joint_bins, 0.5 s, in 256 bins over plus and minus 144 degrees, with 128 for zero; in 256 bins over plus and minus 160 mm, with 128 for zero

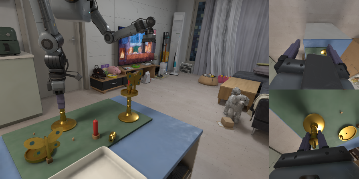R joints 1 98 -84 110 -8 -11 -108, 78 -543 127, 0 0 -100, 34 -94 0, 26. L joints 33 -13 -28 80 35 -115 36, 536 -19 332, -2 -17 -98, 61 -78 12, 94. Torso joints 724. Base. Camera 379 -1208 456, 6 94 -34, 100 -4 5

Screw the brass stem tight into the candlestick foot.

130 128 126 128 128 128 185 48 128 128 128 128 128 128 128 255 128 128 128 128
